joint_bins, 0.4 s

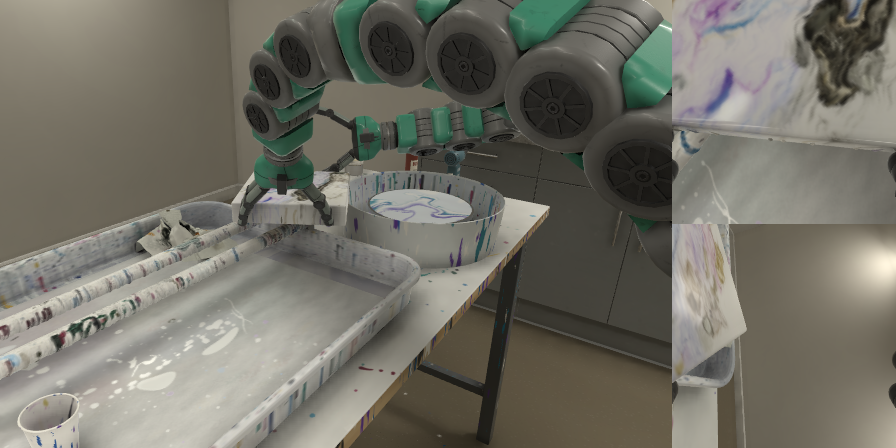R joints -17 13 31 17 59 15 -110, 884 -207 239, 80 59 -12, 20 -8 98, 126, tips 0 -75 146, 12 74 147, -12 74 147. L joints -29 13 15 14 -4 20 41, 771 4 166, 31 -37 -88, -81 -59 -4, 126, tips 0 74 146, 12 -75 147, -12 -74 147. Camera 219 623 489, 54 -75 -38, -81 -59 2

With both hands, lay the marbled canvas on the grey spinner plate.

165 124 128 135 122 128 120 255 128 127 127 128 128 128 128 128 128 114 130 121 127 137 127 135 236 128 129 127 128 128 128 128 128 128
